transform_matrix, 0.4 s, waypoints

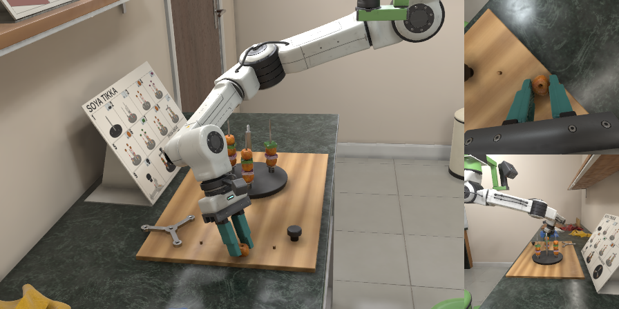R 687 405 856, -33 22 -92, 56 83 0, 26. Base. Camera 475 1347 1494, 20 -89 -41, -98 -20 -6
matrix: -0.758 0.562 -0.331 0.687 0.516 0.827 0.223 0.405 0.399 -0.002 -0.917 0.856; gripper: 0.026
base: 0.000 0.000 0.000

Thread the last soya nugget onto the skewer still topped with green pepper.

matrix: -0.730 0.605 -0.318 0.686 0.556 0.796 0.240 0.366 0.399 -0.002 -0.917 0.920; gripper: 0.023
